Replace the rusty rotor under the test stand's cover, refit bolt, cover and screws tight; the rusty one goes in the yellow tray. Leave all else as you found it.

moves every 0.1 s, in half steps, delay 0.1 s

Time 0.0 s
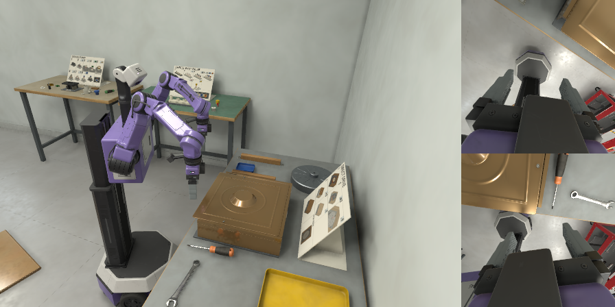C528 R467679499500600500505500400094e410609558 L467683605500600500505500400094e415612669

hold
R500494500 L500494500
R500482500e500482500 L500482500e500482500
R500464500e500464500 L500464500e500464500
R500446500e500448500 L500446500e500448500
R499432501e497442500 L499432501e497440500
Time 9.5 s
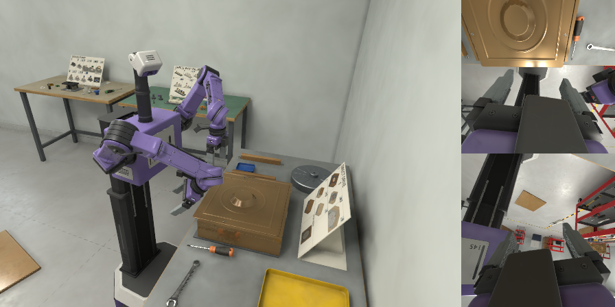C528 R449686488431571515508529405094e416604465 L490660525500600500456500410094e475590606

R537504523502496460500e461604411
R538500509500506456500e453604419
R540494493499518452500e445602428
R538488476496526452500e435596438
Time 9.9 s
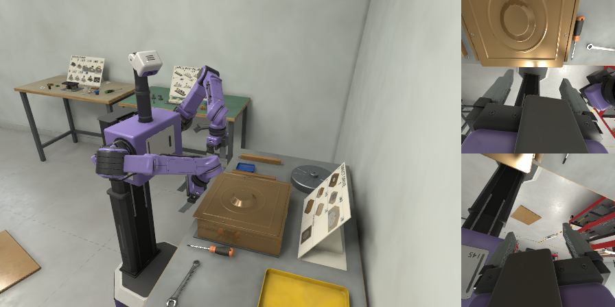C528 R455686492446583513517526405094e412620451 L490660525500600500456500410094e475590606

R537484461494536452500e429586449
R533480448491540454500e425582457
R527476437489544458500e426570467
R521474429487546463500e429560476
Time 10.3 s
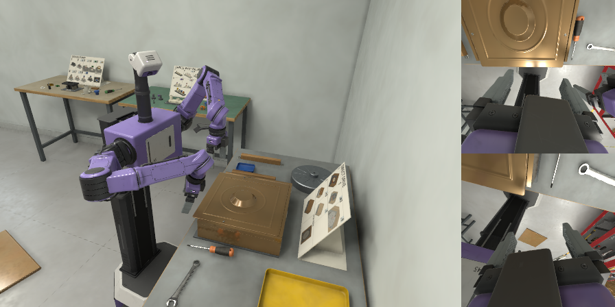C528 R461684486473595518506520402094e401634441 L490660525500600500456500410094e475590606

R516474426487544465500e430546483
R509474427486542470500e438538489
R503476432487538474500e445528493
R500478441488534478500e449524495
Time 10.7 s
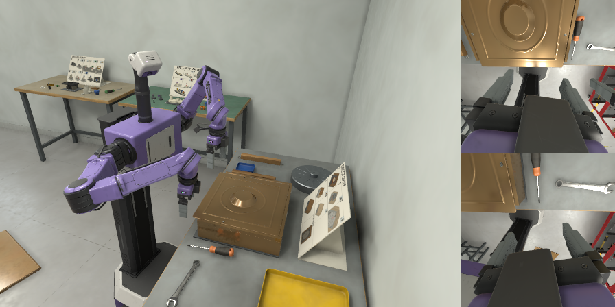C528 R463680475495599515485514402094e390643438 L490660525500600500456500410094e475590606

R499482452491526484500e462520497
R499488463493520490500
R498492477495512494500
hold
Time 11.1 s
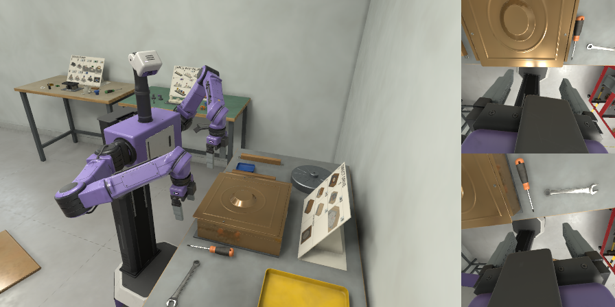C528 R463677467506599511472512405094e384646437 L489660525500600500456500410094e475590606

hold
hold
R500500500
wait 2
R504514504501500499461
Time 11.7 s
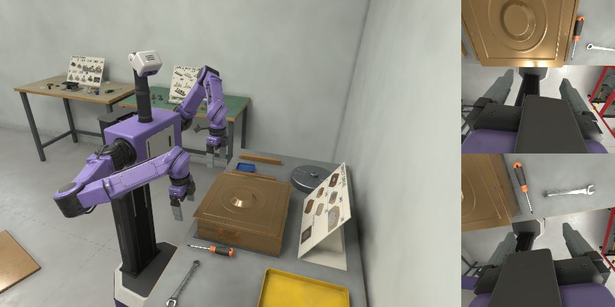C528 R463677466507599509471511405094e383646437 L490660525500600500456500410094e475590606

R508530512
R519558523501498499500
R528584534503496497500
R538614544503494497500e527542500 Le501500501
